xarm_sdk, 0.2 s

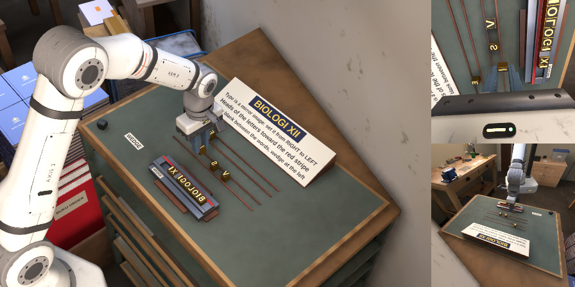R 550 -146 92, 1 0 -100, -91 41 -1, 19. Camera -234 -567 1092, 60 29 -75, 44 -90 0
arm.set_servo_cartesian([550.1, -145.9, 91.6, -179.6, 0.0, -114.3])
arm.set_gripper_position(146)

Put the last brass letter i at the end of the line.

arm.set_servo_cartesian([509.2, -106.9, 94.8, -179.9, 0.0, -114.2])
arm.set_gripper_position(0)
